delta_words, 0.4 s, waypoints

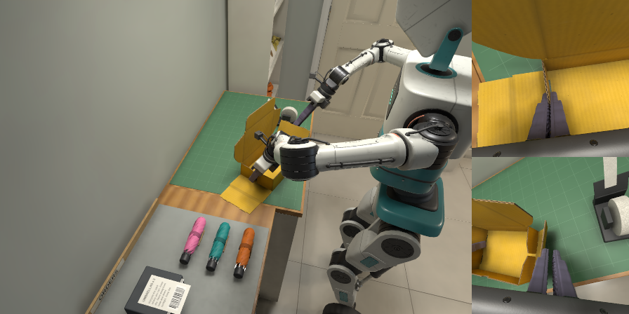R 281 730 1065, -52 85 -5, 57 38 73, 9. L 78 832 823, -32 91 24, 60 0 80, 3. Base. Camera 851, 1 66 75, 100 -1 0

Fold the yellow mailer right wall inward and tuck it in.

R left 42 down 5 near 35 tipaway 7 cw 2 tipleft 5 open 35 L right 2 down 5 tipright 1 open 2 B500500500
